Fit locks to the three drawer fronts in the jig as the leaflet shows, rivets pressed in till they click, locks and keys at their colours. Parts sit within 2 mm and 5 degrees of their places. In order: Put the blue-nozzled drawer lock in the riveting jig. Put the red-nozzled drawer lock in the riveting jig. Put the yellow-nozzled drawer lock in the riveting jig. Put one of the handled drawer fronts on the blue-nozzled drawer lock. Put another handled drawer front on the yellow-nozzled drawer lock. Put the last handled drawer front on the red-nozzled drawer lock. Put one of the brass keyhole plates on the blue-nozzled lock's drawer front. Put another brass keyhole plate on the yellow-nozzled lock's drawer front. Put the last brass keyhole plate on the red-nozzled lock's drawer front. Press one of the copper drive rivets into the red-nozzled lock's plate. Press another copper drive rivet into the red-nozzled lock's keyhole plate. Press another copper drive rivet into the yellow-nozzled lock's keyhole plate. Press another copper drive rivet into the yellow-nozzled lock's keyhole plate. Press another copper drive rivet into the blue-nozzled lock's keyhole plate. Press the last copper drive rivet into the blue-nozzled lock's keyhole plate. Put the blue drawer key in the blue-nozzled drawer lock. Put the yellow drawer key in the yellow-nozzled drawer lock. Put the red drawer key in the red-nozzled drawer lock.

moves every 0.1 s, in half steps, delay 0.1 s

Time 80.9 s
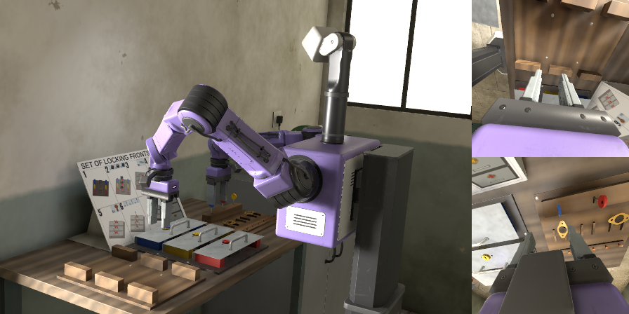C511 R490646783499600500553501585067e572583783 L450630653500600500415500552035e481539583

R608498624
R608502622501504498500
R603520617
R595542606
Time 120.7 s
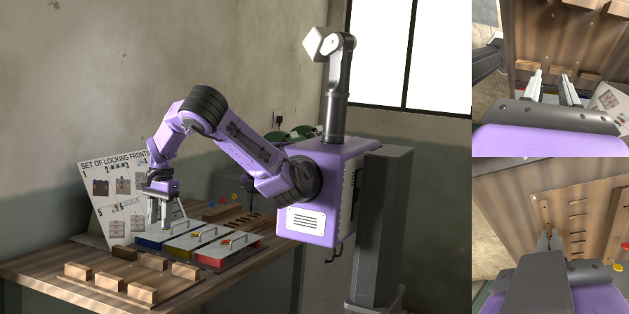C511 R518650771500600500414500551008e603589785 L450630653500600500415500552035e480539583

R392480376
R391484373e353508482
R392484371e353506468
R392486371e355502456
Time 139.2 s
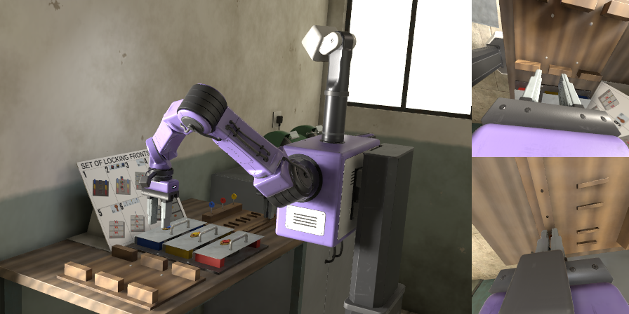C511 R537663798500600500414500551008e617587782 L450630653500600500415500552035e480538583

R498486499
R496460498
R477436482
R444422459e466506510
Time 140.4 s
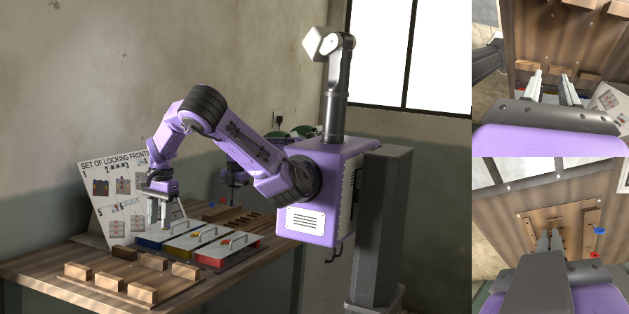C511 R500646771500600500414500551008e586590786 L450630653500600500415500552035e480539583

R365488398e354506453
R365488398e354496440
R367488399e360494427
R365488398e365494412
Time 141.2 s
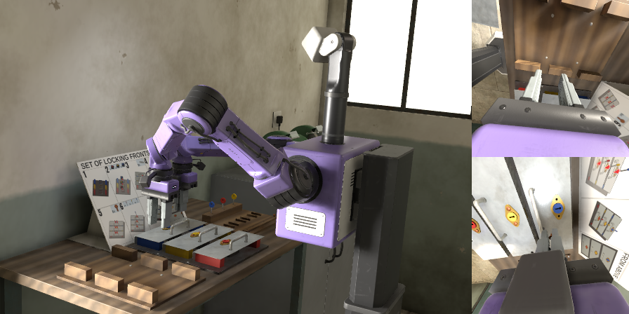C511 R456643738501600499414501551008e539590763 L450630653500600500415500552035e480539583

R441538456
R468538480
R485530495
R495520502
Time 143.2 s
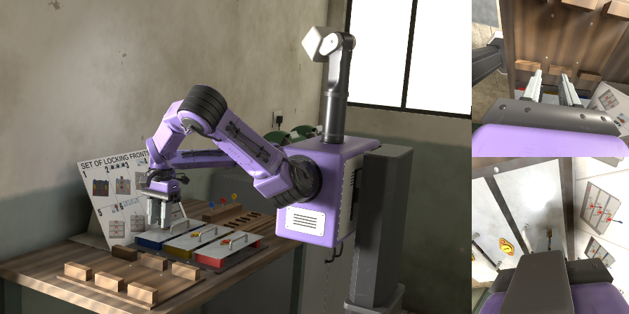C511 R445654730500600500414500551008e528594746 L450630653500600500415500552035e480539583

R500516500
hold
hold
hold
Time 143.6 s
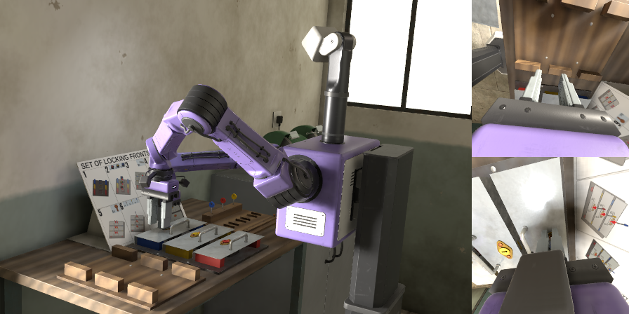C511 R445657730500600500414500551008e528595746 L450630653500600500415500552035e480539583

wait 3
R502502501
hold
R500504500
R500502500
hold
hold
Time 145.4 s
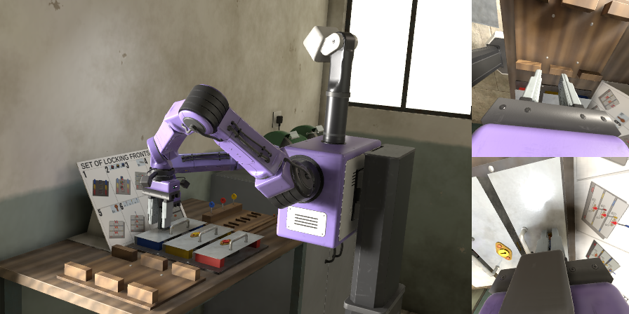C511 R445657730499600501414499551008e528596745 L451629653500600500415499552035e480539583

hold
R500500500
hold
hold
R500500500500500500514
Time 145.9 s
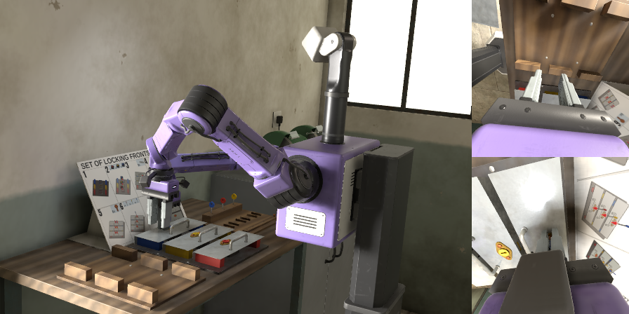C511 R445657730499600500414499551008e528596746 L450630653500600500415500552035e480539583

hold
hold
hold
R500496500
R505476504
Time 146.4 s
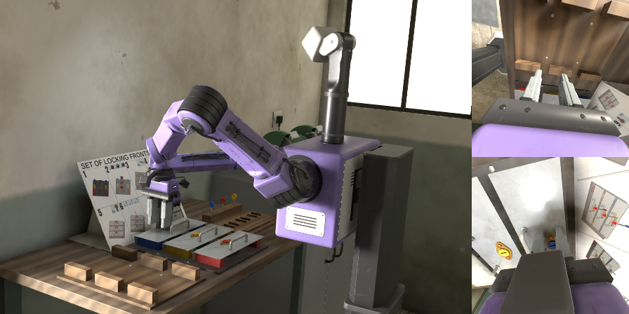C511 R445657730499600500414499551022e528595746 L450630653500600500415500552035e480539583

R514452511
R544438537e537478569
R577438565e567480604
R606452588e596488623
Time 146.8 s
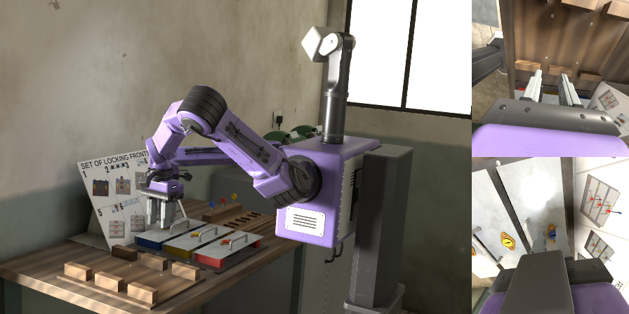C511 R449650733499600500414499551022e530593750 L450630653500600500415500552035e480539583

R621470599e610488621
R628482603499502497500e619494607
R629490601e628498594
R629490601e630494579
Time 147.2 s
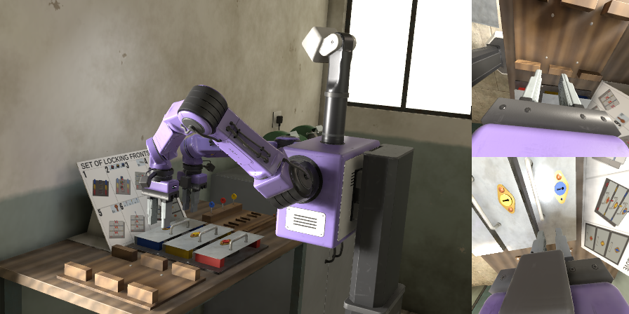C511 R468645749498600500414499552022e547591770 L450630653500600500415500552035e480539583

R631492602e630494566
R630492603e636496553
R630490603e634492541
R630490603e637492529
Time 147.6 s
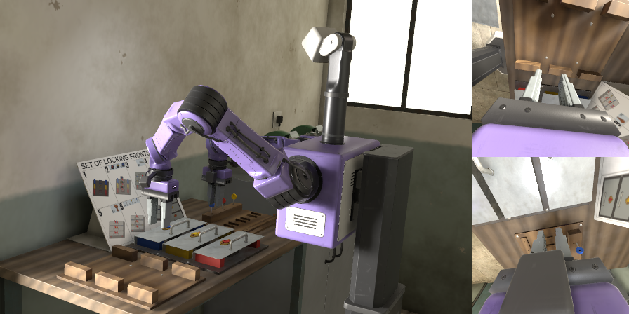C511 R489643765499600500415499552022e569590782 L450630653500600500415500552035e480539583

R628490603
R628492603
R630492603
R630492603
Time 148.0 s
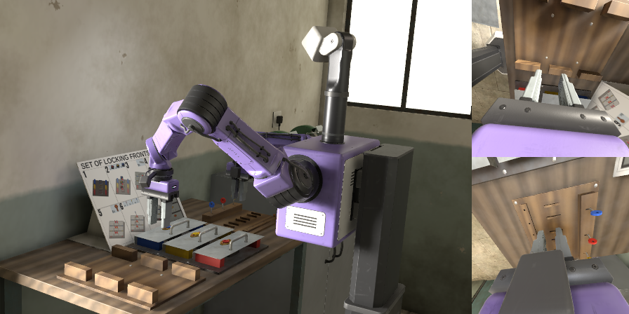C511 R510642782499600500415499552022e591589786 L450630653500600500415500552035e480539583

R630492603
R628500603
R623516598
R605554585
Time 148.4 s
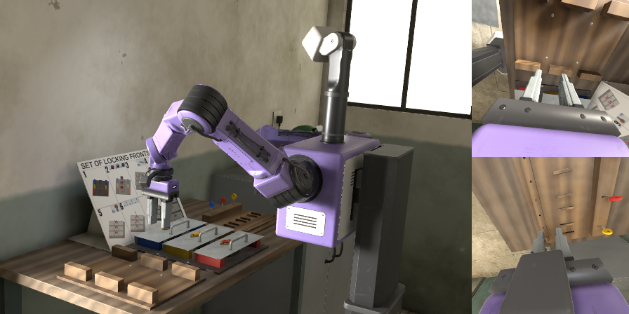C511 R531641799499600500414499552022e611585784 L450630653500600500415500552035e480539583

R581588566
R551602541
R527594522
R510570507
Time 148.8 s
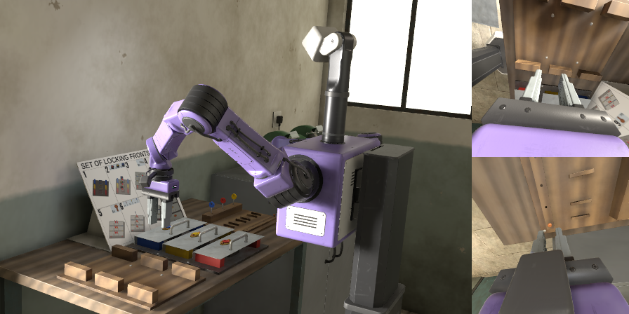C511 R543654810500600499415500552022e621585781 L450630653500600500415500552035e480539583

R502546501
R500526500
R500516500
hold
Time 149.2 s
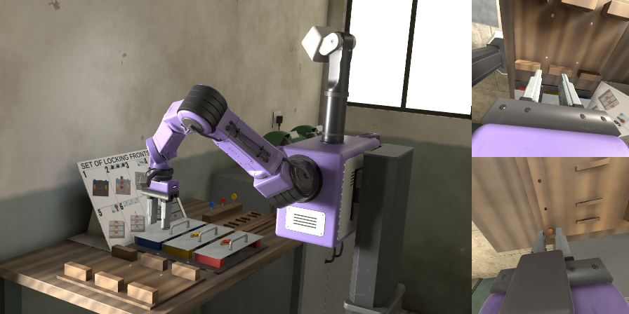C511 R544662810500600500414500552022e620586781 L450630653500600500415500552035e480539583

hold
hold
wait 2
R500500500500500500478
hold
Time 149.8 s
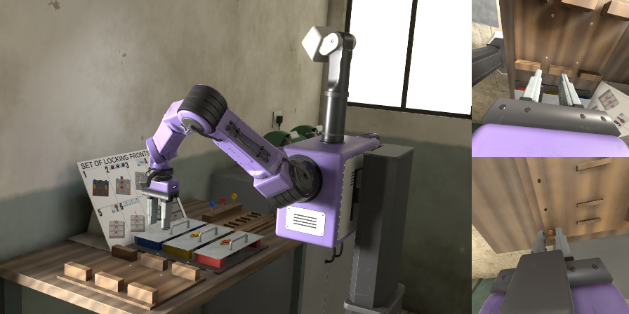C511 R544663810500600500415500552022e620586781 L450630653500600500415500552035e480539583

hold
hold
R499486497
R497460496
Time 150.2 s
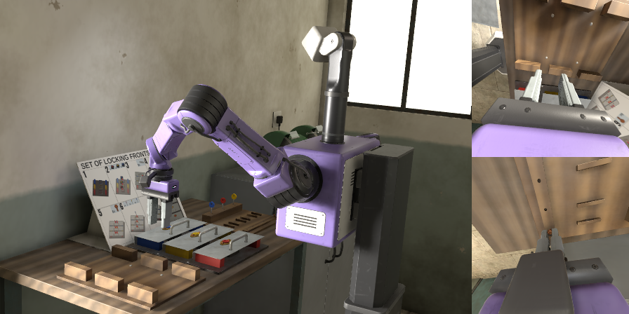C511 R544663810500600500415500552008e620586781 L450630653500600500415500552035e480539583

R477436482
R444422459
R409430431
R384450414e417514524
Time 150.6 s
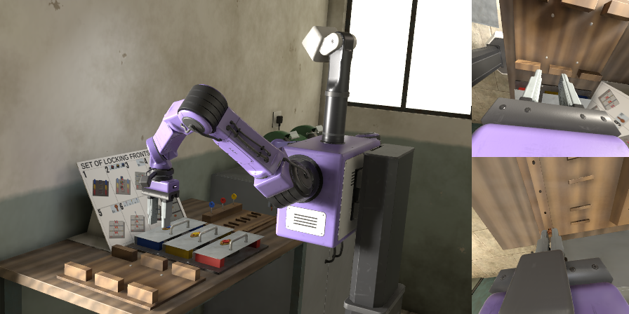C511 R539653806499600500415499552008e619585781 L451630653500600500415500552035e480539583

R371470404e396524525
R367484399e385526522
R365488398
R366490397
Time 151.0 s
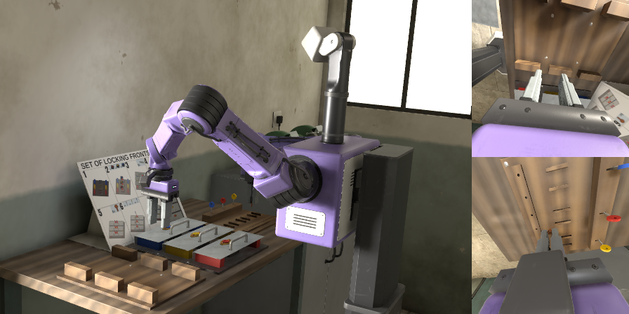C511 R518648791500600500415500552008e604588785 L450630653500600500415500552035e480539583

R366488397
R365488398e360504485
R365488398e358506473
R365490398e359506460
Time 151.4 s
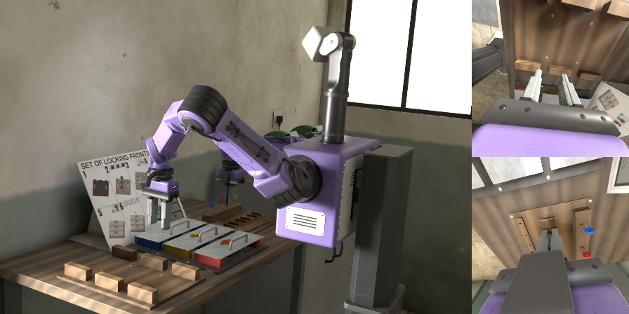C511 R496646774501600500415501552008e582590785 L450630653500600500415500552035e480539583

R365488398e361502448
R365488398e359496433
R365492398e362494419
R365498398e365498403
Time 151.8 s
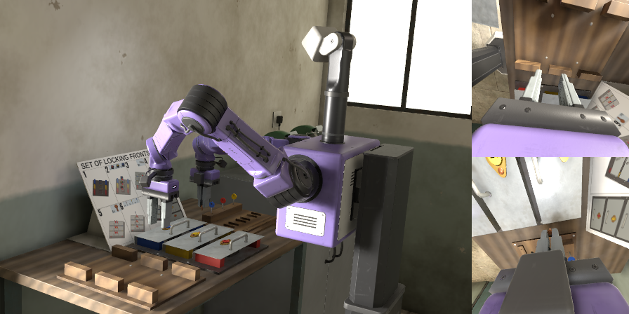C511 R474644758501600500415501552008e558590777 L450630653500600500415500552035e480539583

R379512410e388506401
R408530428
R440540455
R468540478
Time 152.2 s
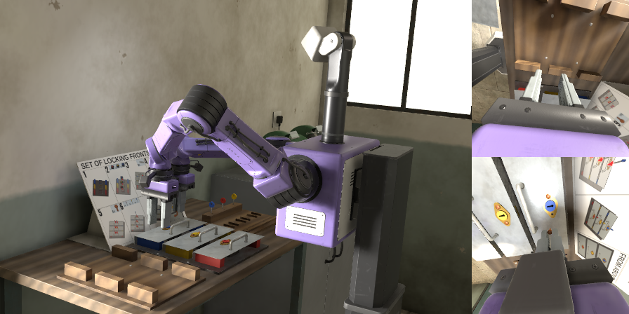C511 R455646743501600500415501552008e538590762 L450630653500600500415500552035e480539583

R487530494
R497520501
R499512502
hold
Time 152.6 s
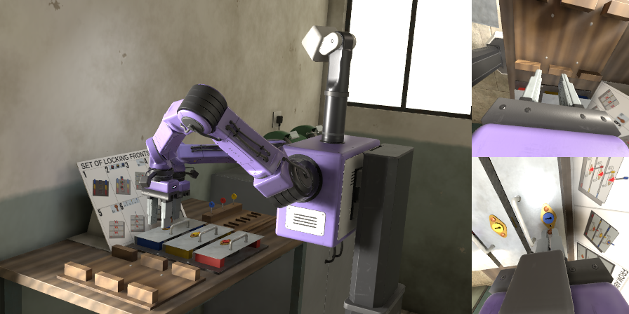C511 R452651741500600500415500552008e535593757 L450630653500600500415500552035e480538583

hold
R500502500
hold
hold
hold
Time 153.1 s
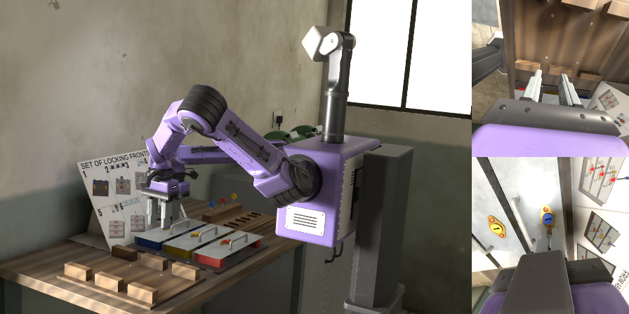C511 R452652741500600500415500552008e535593757 L450630653500600500415500552035e480538583

hold
R499502502
R499506502
R499510502
R500512500
R502514501
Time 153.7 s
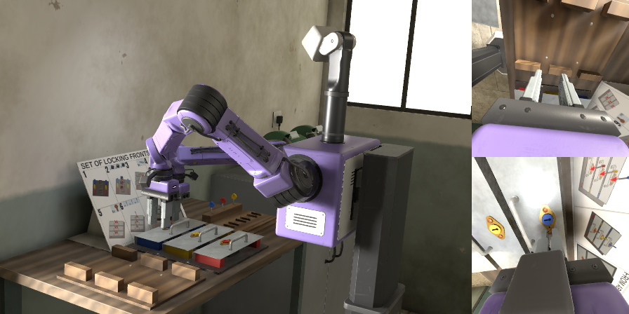C511 R452653741500600500415500552008e534593757 L450630653500600500415500552035e480538583

R502514501
R502514501
R500514500
R500516500
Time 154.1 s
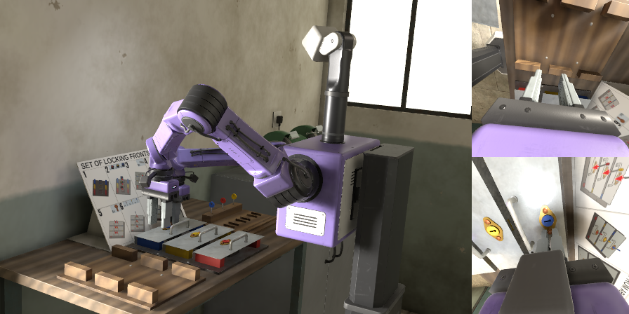C511 R452655741500600500415500552008e535594757 L450630653500600500415500552035e480538583

hold
hold
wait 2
R500508500
R500516500
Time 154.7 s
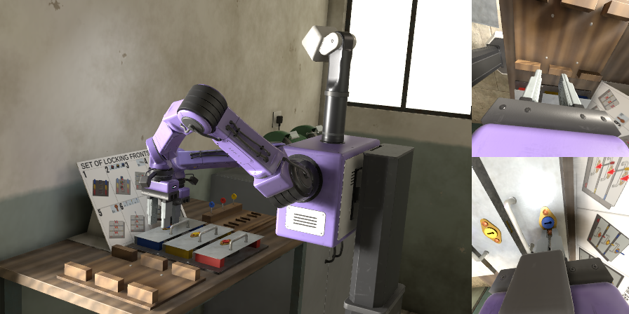C511 R452657741500600500414500552008e535595756 L450630653500600500415500552035e480538583

R500522500
R500526500e500520496
R500528500e500520496
R500524500
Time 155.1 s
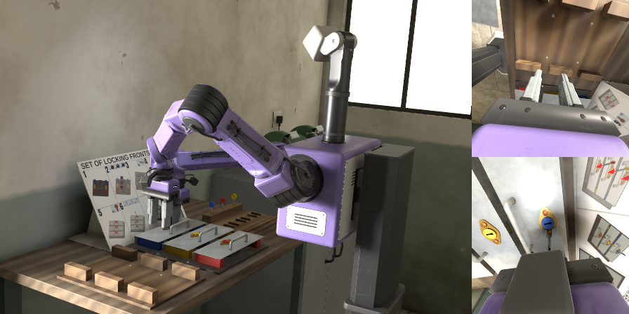C511 R452657741499600500415499552008e535595756 L451629653500600500415500552035e480538583

R500514500
R500504500
R500502500
R500500500
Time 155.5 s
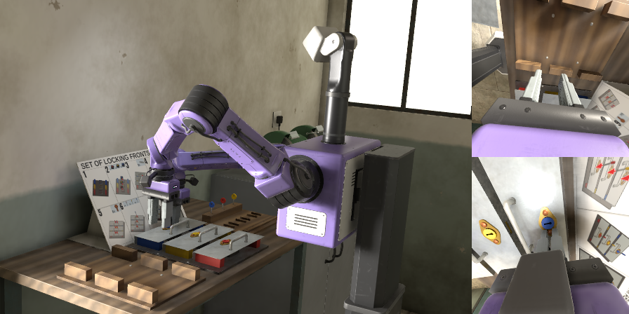C511 R452657741499600500415499552008e535596756 L451630653500600500415500552035e480539583

hold
hold
R500500500500498500514
hold
hold
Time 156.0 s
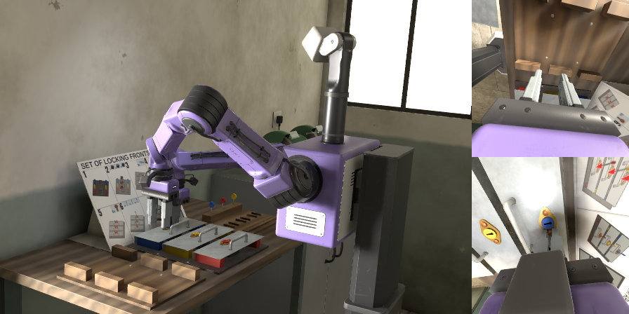C511 R452657741500600500414500552014e535596756 L450630653500600500415500552035e480539583

hold
R502496501500502500500
R505474507500510500500
R513446520500522500500
R529418550500544500500e532460544
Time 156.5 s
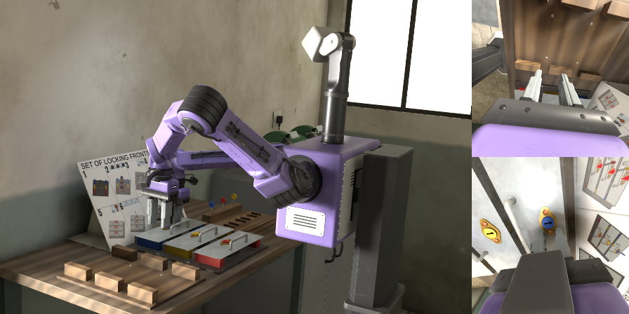C511 R452657742500600500415500553022e535595757 L450630653500600500415500552035e480539583

R550402580500562500500e547450563
R566398606498576499500e566444575
R575400619498580499500e574442572
R579404625499582497500e578442563
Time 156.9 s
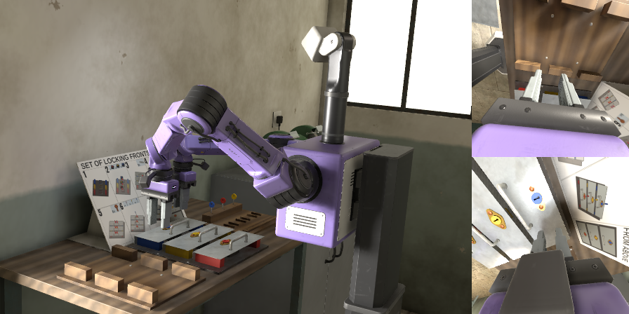C511 R459642752499600500434499575022e542588766 L450630653500600500415500552035e480539583

R581404626499582497500e578444554
R582410629499584497500e580450546
R580424628499584497500e575456537
R573478616500584500500e568482533
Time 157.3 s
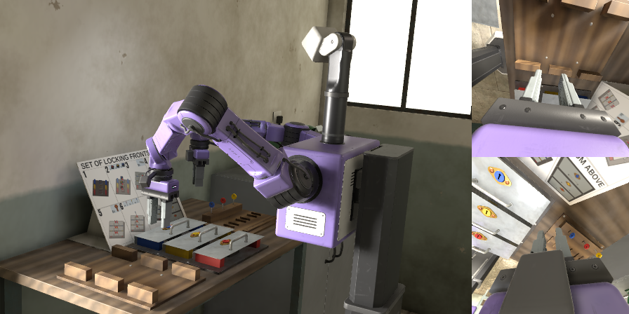C511 R471626773500600500475500597022e555578776 L450630653500600500415500552035e480539583

R562542597500582500500e557508528
R540606564501582498500e540536519
R522642533499580497500e522548511
R507638512500564500500e504548506
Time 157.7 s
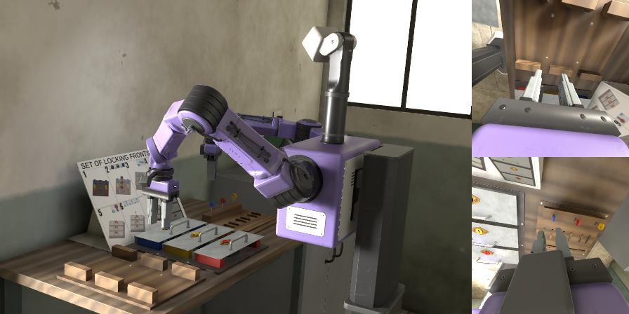C511 R482629790500600500522500597022e565578781 L451630653500600500415500552035e480539583

R503616504500544500500e502538501
R500578500e496528498
R501552498500510500500e501520498
R501528498
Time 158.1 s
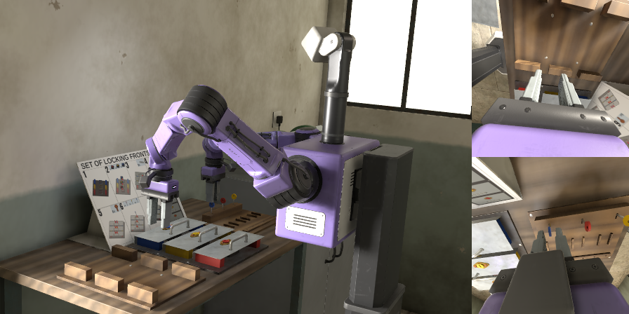C511 R483649791501600500550500586022e566585781 L450630653500600500415500552035e480539583

R500518500
hold
hold
R500502500
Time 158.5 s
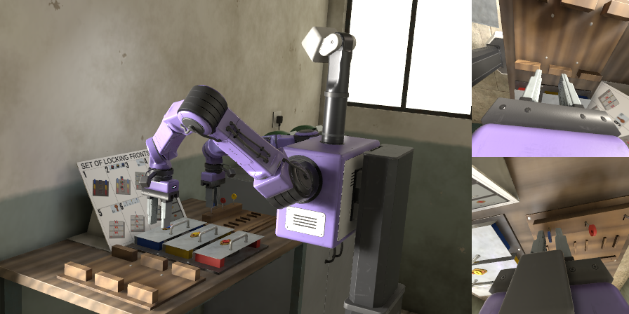C511 R483653791500600500551500586022e565587781 L450630653500600500415500552035e480539583

hold
hold
R499502497502500501500
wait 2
R501500498
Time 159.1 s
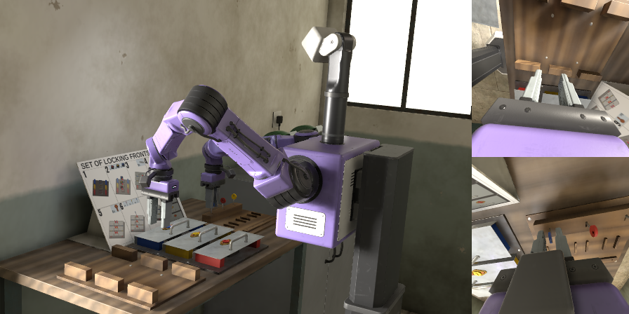C511 R483654791500600500551500586022e565587781 L450630653500600500415500552035e480539583

hold
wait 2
R500500500500500500478
hold
hold
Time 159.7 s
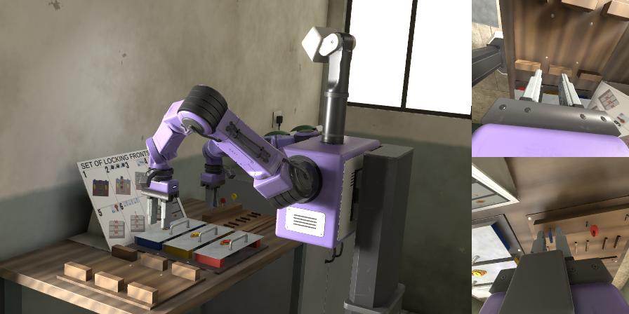C511 R483654791500600501551500586014e565587781 L450630653500600500415500552035e480539583

hold
R500486500
R500462500
R499426497
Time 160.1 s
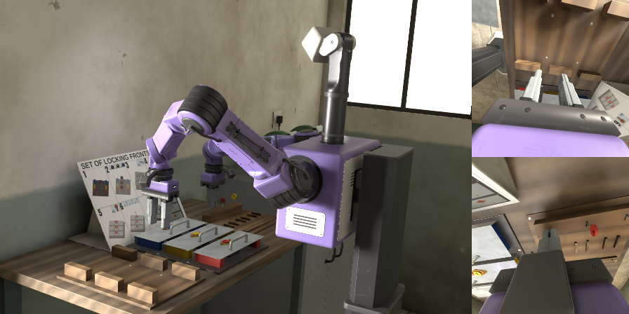C511 R483653791500600500551500586003e565586781 L450630653500600500415500552035e480539583

R496390494e500458500
R484376474e492454494
R466382446498500499500
R446414414
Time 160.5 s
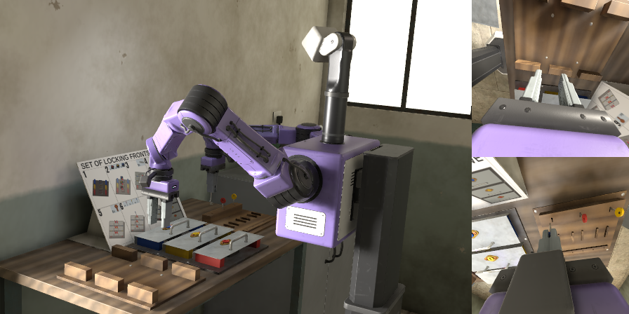C511 R481636789499600501552500586003e566580781 L450630653500600500415500552035e480539583

R431454391497500496500e428472460
R422486377e415488452
R417506373499500497500e410500443
R418514371e409502436
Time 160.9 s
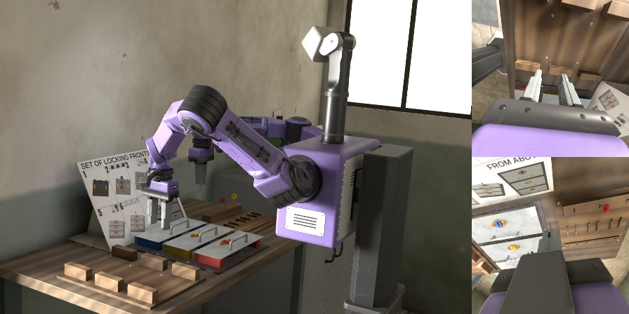C511 R470628771502600499552500586003e555575776 L450630653500600500415500552035e480539583

R419516369498500499500e413502427
R418522371e412510417
R420530372e413518409
R430542388500500500500
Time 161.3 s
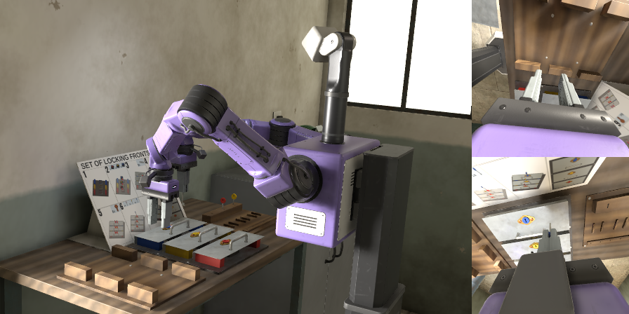C511 R457631750503600499552500586003e540575764 L450630653500600500415500552035e480539583

R447552416
R467552448
R485544477
R495530493
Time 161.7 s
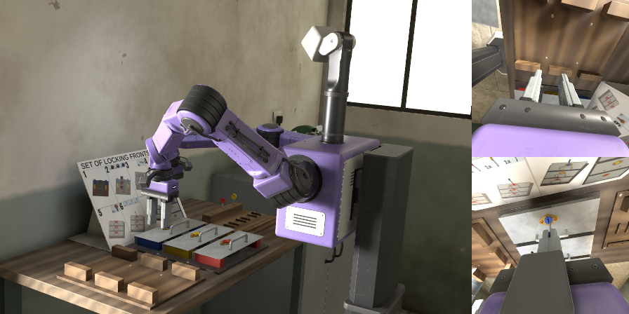C511 R448639737503600499552499586003e530579751 L450630653500600500415500552035e480539583

R498520499
hold
R500506500
hold
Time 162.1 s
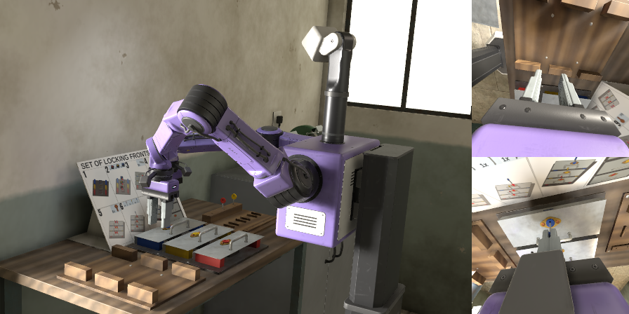C511 R448642736503600499551500586003e529581750 L450630653500600500415500552035e480539583

hold
hold
R500500500
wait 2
R500502500
R499504502
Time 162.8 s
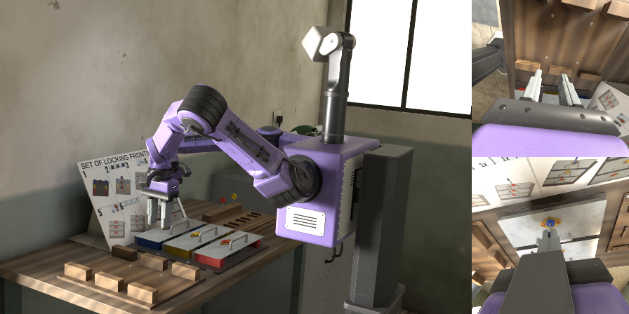C511 R448642736503600499551499586003e529581750 L450630653500600500415500552035e480539583

R499508502
R499512502
R502514501
R502514501
